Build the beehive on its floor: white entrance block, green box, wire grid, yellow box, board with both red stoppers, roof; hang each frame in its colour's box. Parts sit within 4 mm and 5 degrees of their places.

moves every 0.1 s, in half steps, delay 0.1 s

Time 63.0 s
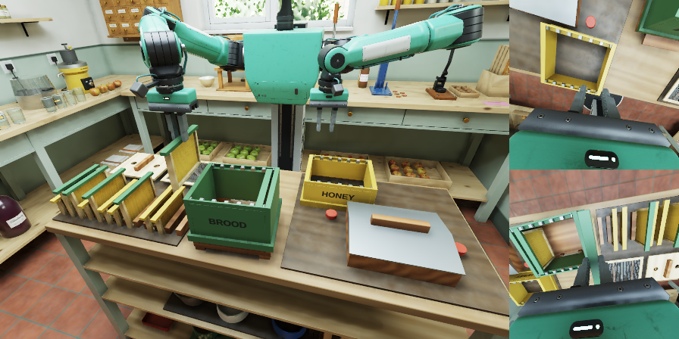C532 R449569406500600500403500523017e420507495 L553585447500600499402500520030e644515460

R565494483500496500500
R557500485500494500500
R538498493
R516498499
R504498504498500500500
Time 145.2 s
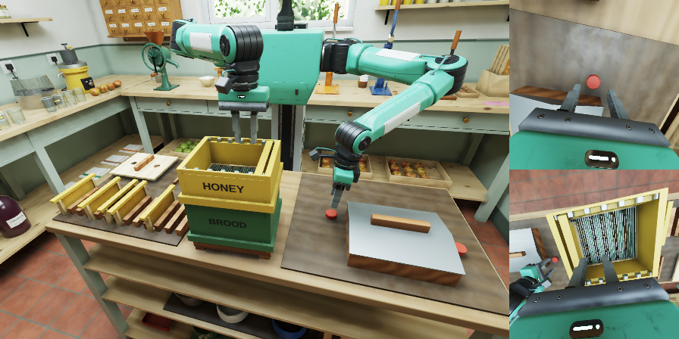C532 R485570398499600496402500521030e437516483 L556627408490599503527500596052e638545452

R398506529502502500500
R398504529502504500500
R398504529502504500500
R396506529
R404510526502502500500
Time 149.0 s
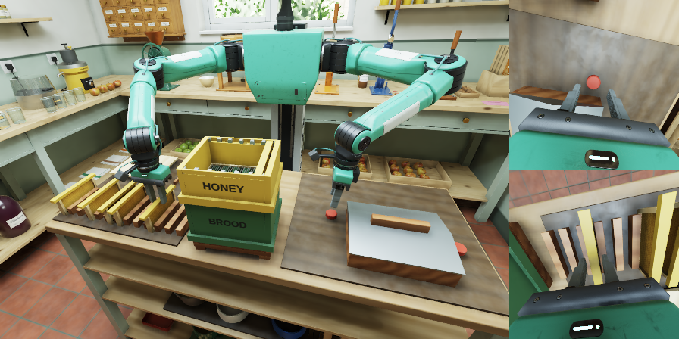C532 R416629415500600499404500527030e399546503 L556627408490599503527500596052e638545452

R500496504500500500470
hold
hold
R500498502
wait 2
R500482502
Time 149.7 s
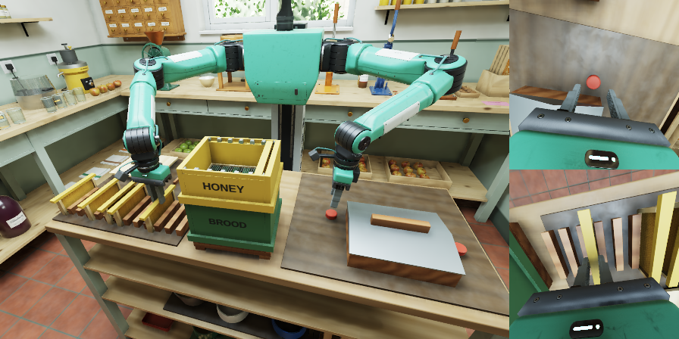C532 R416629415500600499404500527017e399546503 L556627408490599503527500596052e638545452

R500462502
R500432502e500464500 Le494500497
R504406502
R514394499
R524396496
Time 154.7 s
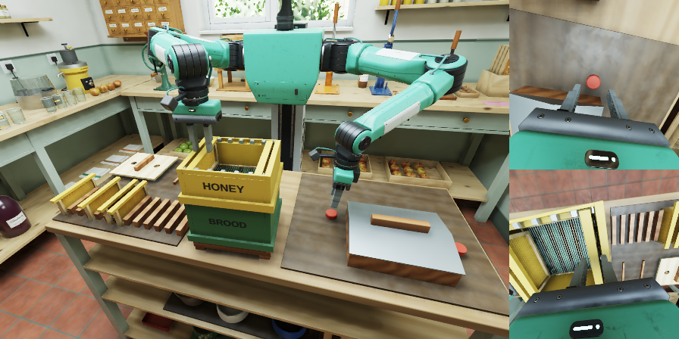C532 R462577402500600500402500520022e423520488 L556627408490599503527500596052e638545452

hold
hold
R496490504
R494474504
R483468507500500500508
R461470515
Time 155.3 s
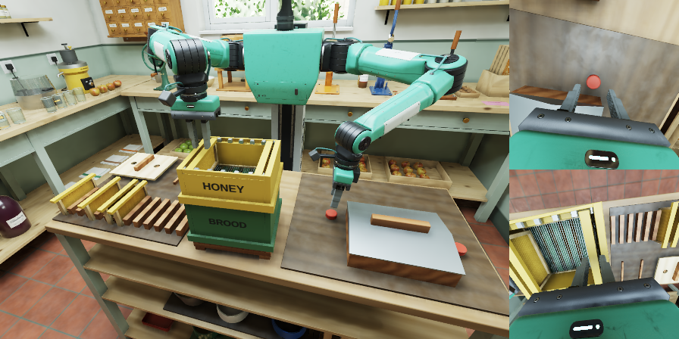C532 R461573403500600500402500520022e422518489 L556627408490599503527500596052e638545452

R436488521500502500500
R414510525
R406530528500502500500e449512532
R410544528500504500500
R416552527
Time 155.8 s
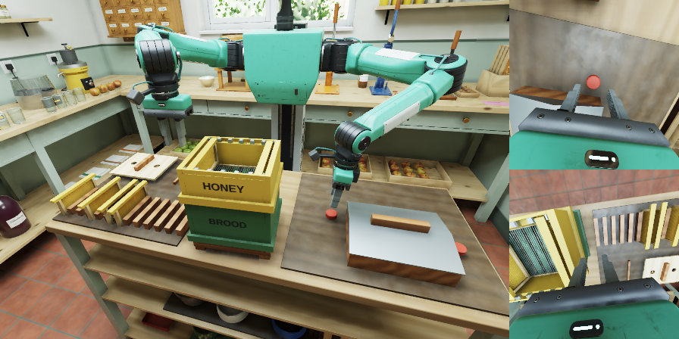C532 R439577409500600499403500522030e408520498 L556627408490599503527500596052e638545452

R418558527500502500500
R420560525500502500500
R420562525500502500500
R422562525500502500500
R420562527500502500500
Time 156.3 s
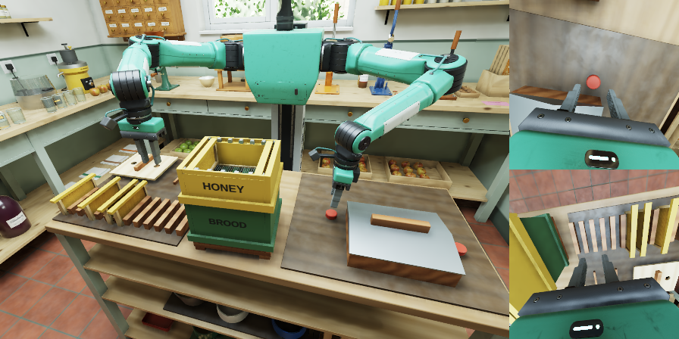C532 R416595415500600500403500524030e397529507 L556627408490599503527500596052e638545452

R422560525500502500500
R422560525500502500500
R422558525
R424558524500504500500
R439548519
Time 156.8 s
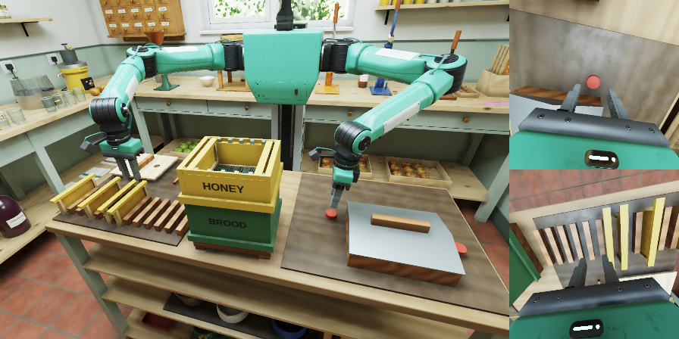C532 R394612421501600500404500526030e390538513 L556627408490599503527500596052e638545452

R459530513
R479514508498500502500e502504498
R492504505
hold
R500498502
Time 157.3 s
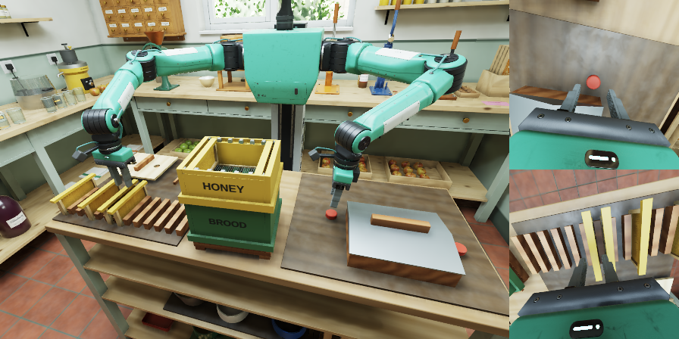C532 R388617423500600500404500527030e389540515 L556627408490599503527500596052e638545452

hold
hold
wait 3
R504496502
hold
hold
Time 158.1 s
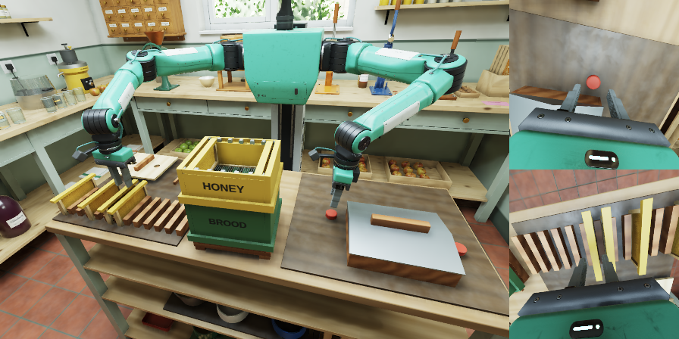C532 R388617423500600500404500527030e389540515 L556627408490599503527500596052e638545452

R502498502
hold
R500500502
R500514502
R500528504
R500540504
R500544502
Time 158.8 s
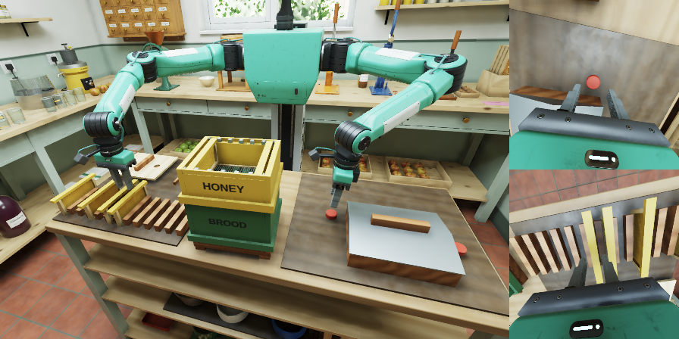C532 R388621423500600500404500527030e389543514 L556627408490599503527500596052e638545452

R502538502
R502528504
R500512502
hold
hold
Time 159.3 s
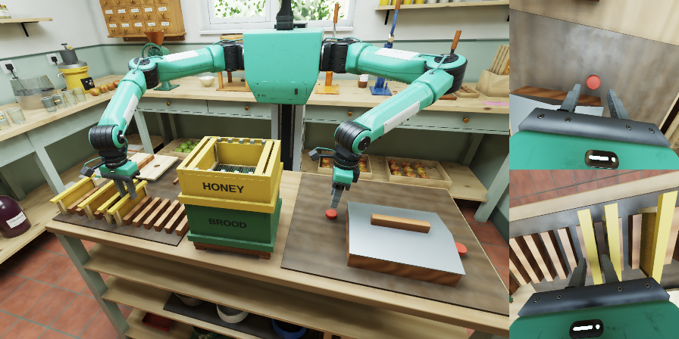C532 R388629423500600500404500527030e390546513 L556627408490599503527500596052e638545452

R502498502500500500470
hold
hold
R500498504
hold
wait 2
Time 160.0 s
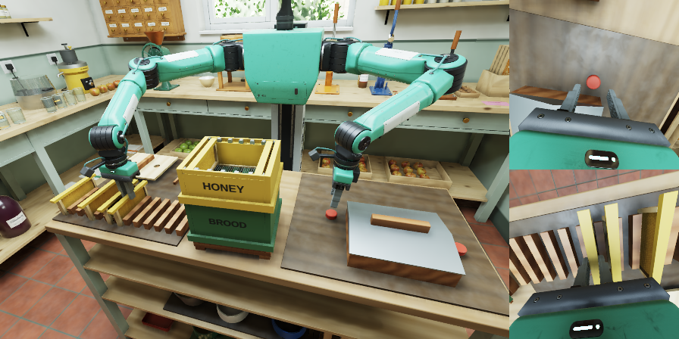C532 R388629423500600500404500527017e390546513 L556627408490599503527500596052e638545452

R500482502
R500460502
R502430502
R506408501
R520398498
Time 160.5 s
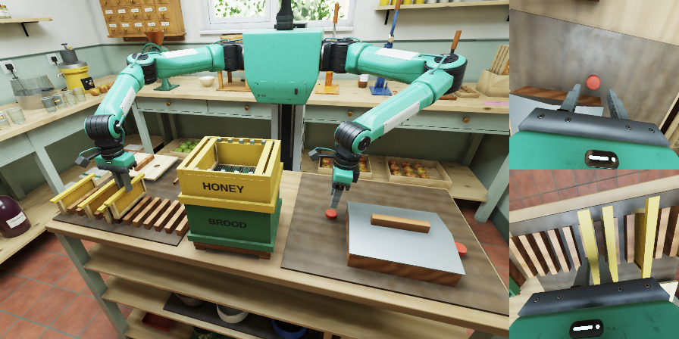C532 R389616423500600499404500527017e389540515 L555627408490599503527500596052e638545452

R534400493
R553408487
R569420482500498500500e526460472
R579428479
R583432479500498500500
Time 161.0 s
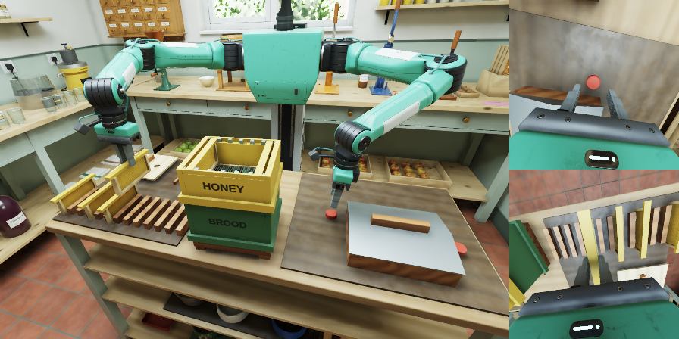C532 R404592418499600499403500526017e392528512 L556627408490599503527500596052e638545452

R583434481
R583434481500498498500
R585436481
R585434479500498500500
R583434479
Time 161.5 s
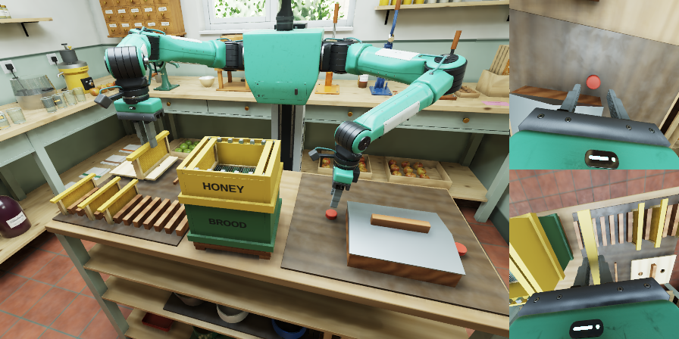C532 R427574412500600500403500524017e402519504 L556627408490599503527500596052e638545452

R583434479500498500500
R583434481
R581438481500498500500e565468462
R583454481
R587474481
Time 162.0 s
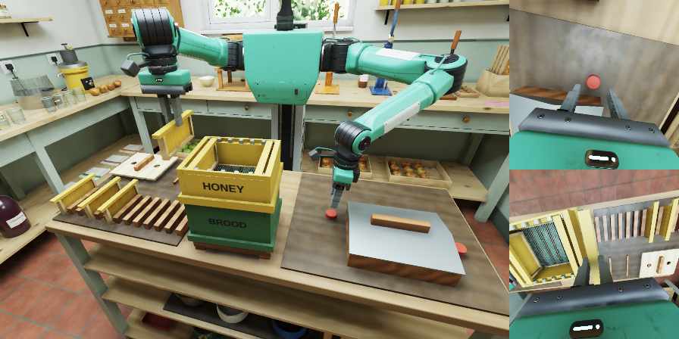C532 R450558406500600500403500523017e418511494 L556627408490599503527500596052e638545452

R592490476498498500500
R598498474
R602500475500498500500
R602498475500498500500
R598500476
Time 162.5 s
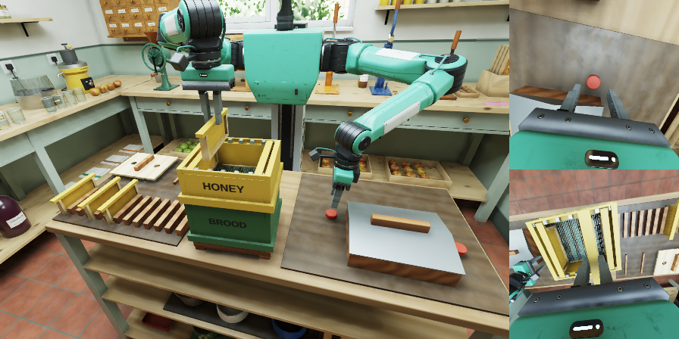C532 R478557398500600500402500521017e439511484 L556627408490599503527500596052e638545452

R591500478498498498500
R567500486
R540498493500498500500
R518498498
hold
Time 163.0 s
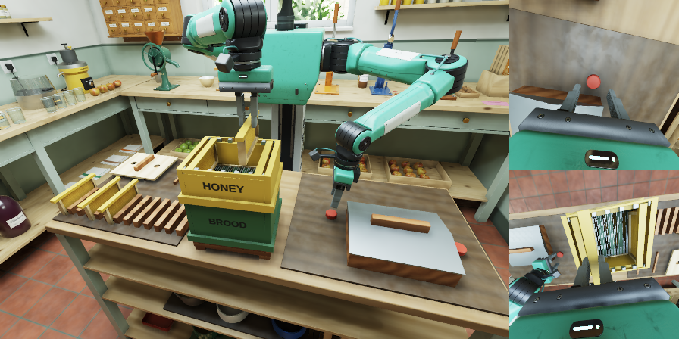C532 R494558394500600500402500520017e456513479 L556627408490599503527500596052e638545452

R498498504
hold
hold
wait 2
R495498506
hold
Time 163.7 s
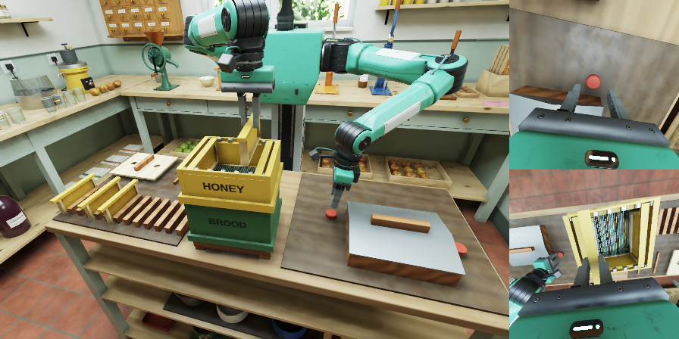C532 R494558394500600500402500520017e455513479 L556627408490599503527500596052e638545452

hold
hold
hold
R501508508
R501522512
R499544510
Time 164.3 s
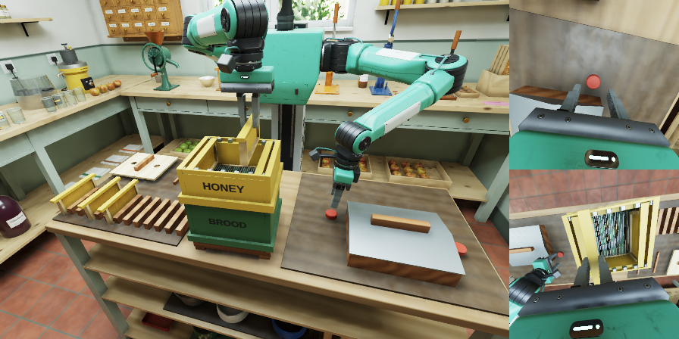C532 R494559395500600500402500520017e453514479 L556627408490599503527500596052e638545452

R499562508
R498568504
R498560502
R498544504
R499528506
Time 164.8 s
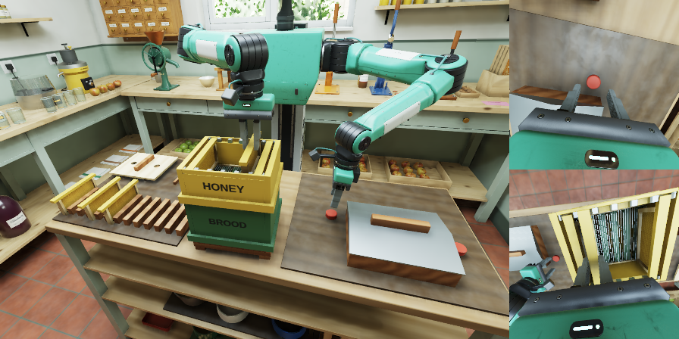C532 R494576395500600500402500520017e450522478 L556627408490599503527500596052e638545452

R499518506
R498512504
R498506502
R498504502
hold
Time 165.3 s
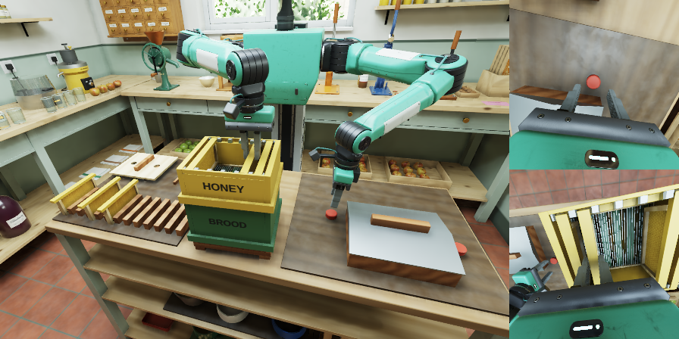C532 R494580395500600500402500520017e449523478 L556627408490599503527500596052e638545452

hold
R498500504500500500510
R498500504500500500505
hold
hold
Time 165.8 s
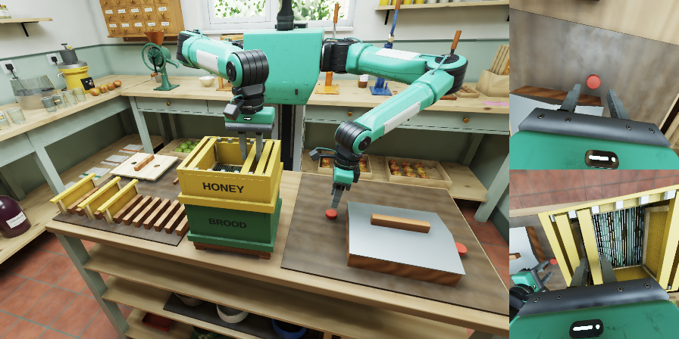C532 R494581395500600500402500520022e449523478 L556627408490599503527500596052e638545452

R498488504
R498474504
R493452507
R483430509
R459434513500500500508
